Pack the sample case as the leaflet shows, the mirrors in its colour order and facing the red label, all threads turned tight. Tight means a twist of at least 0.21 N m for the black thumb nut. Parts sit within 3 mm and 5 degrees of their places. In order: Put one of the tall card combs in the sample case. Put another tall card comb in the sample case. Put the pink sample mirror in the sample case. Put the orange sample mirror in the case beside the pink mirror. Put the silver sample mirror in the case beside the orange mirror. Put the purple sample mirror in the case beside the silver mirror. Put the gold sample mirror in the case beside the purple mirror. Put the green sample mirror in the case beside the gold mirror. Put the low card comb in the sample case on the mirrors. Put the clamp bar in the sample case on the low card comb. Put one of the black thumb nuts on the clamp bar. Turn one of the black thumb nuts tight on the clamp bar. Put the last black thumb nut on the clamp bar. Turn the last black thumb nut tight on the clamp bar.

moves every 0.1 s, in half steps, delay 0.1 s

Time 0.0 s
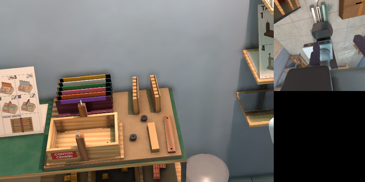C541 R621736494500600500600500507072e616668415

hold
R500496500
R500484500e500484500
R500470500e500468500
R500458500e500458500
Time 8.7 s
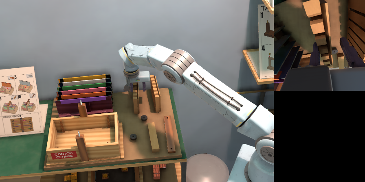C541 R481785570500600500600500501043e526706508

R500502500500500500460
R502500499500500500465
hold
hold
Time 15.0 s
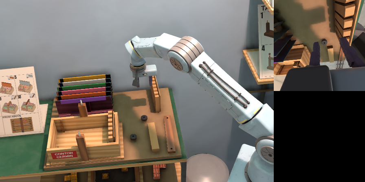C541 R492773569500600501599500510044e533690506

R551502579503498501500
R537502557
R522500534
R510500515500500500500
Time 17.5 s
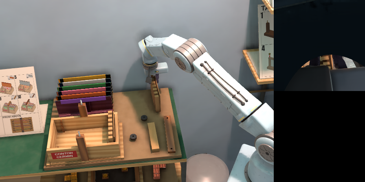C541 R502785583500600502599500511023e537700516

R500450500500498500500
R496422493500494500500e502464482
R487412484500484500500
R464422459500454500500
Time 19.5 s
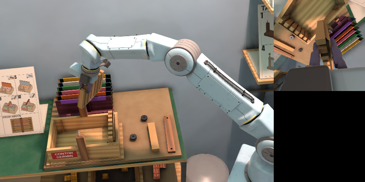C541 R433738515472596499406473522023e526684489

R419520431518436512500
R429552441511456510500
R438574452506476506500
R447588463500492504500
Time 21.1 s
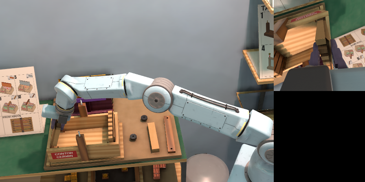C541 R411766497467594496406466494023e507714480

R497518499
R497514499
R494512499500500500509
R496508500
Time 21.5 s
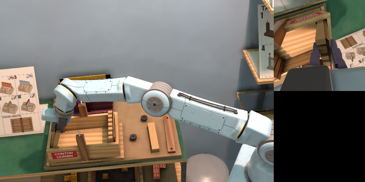C541 R410769497467594496406467494023e506717479

R497504499
R493498500499500506500
R487494499500500512508
R483492499500500514500
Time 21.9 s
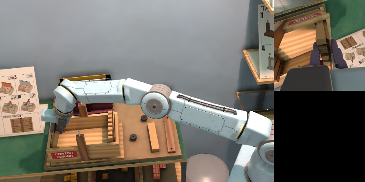C541 R409769497464593495407464494025e506717480

R483492499500500514506
R486494500499500510505
hold
hold
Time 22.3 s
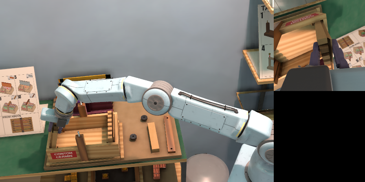C541 R408769497462592495408461495025e507716480

hold
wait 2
R483494499499500513500
R477492498499500517500
R476492499499498517500
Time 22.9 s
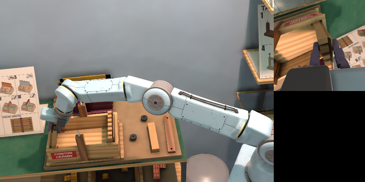C541 R408768497459591495409459495027e507715481

R473496499499498517506
R473500499
R476508499
R480518499
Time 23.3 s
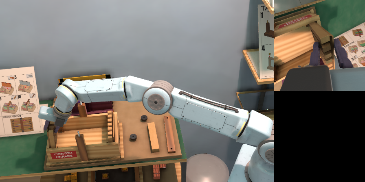C541 R405768497455589495411455495030e507717480

R484526498
R487530499
R490538499
R490542499
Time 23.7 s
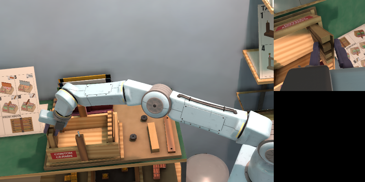C541 R404774497455589495411454495030e506720481

R492542498500500504500
R492538498
R492532498499500503500
R494524499
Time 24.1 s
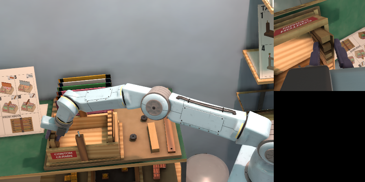C541 R404781497455589496411455494030e506723481

R494522499
R494514499
hold
R494512499498500504490
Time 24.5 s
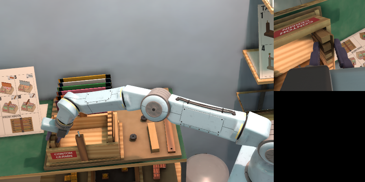C541 R404782497455589496411455494030e506724481

hold
hold
hold
hold
R496504500499500503512
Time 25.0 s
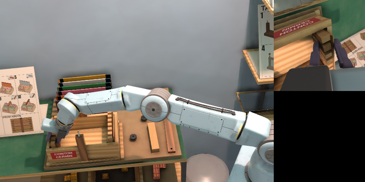C541 R404783497455589495411455494030e506724481

hold
hold
hold
R503492501
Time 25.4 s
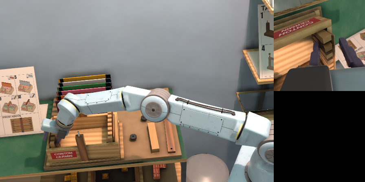C541 R404783497454589495411454494042e506725481

R516474502
R527456504491514501471
R529446505480540499500
R528448503469562496500
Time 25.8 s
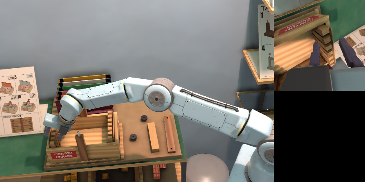C541 R408775498453588495412454510034e510711484

R527448501463572498500
R528450506460578497500
R526454507459578496500
R524458511458578498500
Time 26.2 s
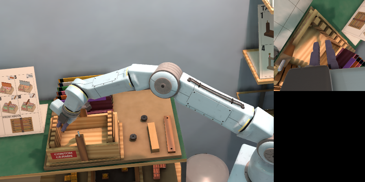C541 R415763499452588496439470573013e515697483

R523464516458578498500
R522470524458580498500
R520478527458578498500
R520482535458578498500
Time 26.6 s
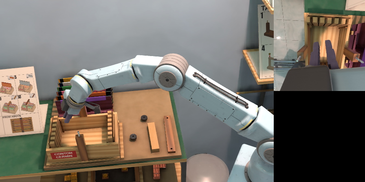C541 R419758503451587497485495599013e519689482

R518488543458578498500
R517496549457578499500
R516500551457578499500
R518502553457576499500
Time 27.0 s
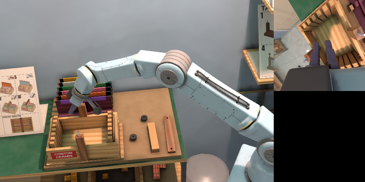C541 R424756515450587499549529582013e520688483

R518504553457576499500
R517504556457578499500
R516502554458578501500
R516502554458576501500
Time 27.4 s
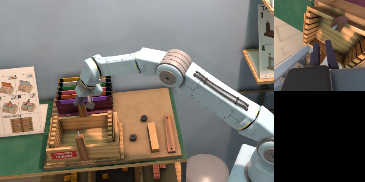C541 R427757525450586500580547537013e520689486

R516502554456576502500
R516502554456578502500
R516502554456576502500
R516502554456576502500
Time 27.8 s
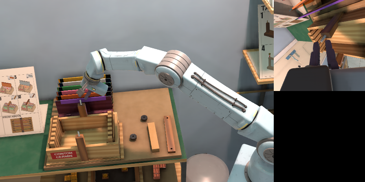C541 R430757537449586501582550471013e520693489

R517502556454576503500
R518502553454576503500
R519502555454576503500
R516506554456574505500
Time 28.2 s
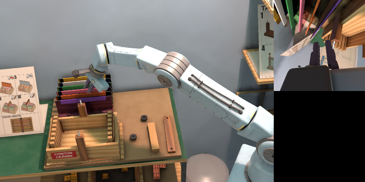C541 R434758549448585502547531418013e520698493

R516510554456574505500
R514520543463560502500
R507532526478536502500
R503534512489518502500
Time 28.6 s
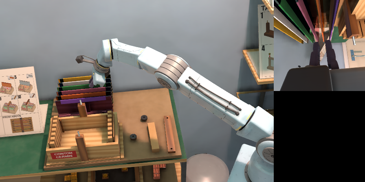C541 R437762558447585503506507400013e520704498

R500516504
hold
hold
R494504516502500499500
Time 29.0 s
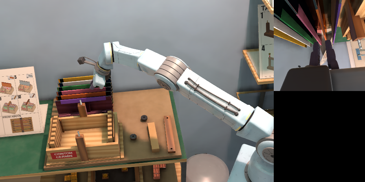C541 R437764558446584503504506400013e519705498

R489508531
R489524531
R491534523
R492542510
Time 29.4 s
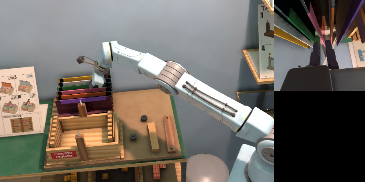C541 R435768564447585504503506400013e520718505

R494546502498498501500
R497538495497498499500
R498528494497498499500
R498514494
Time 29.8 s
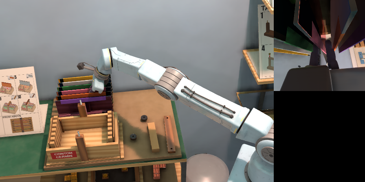C541 R434777564447585502505505400013e519724506

hold
hold
R501500502500500500487
hold
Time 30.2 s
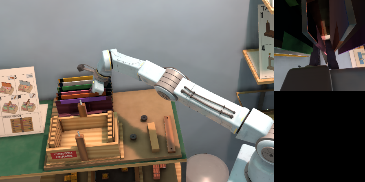C541 R434777564447585501505505400010e519724506

hold
hold
hold
hold
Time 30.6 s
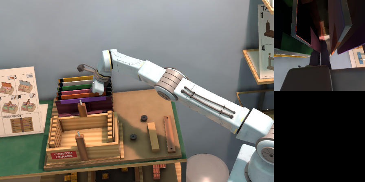C541 R434777563447585500506503400003e519724506

hold
hold
R503488508
R507474507
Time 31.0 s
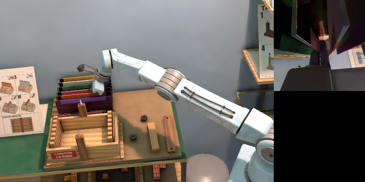C541 R434777563447585499506502400002e519724506

R513458501503502501500
R514448496501500502500
R507430496
R504410495
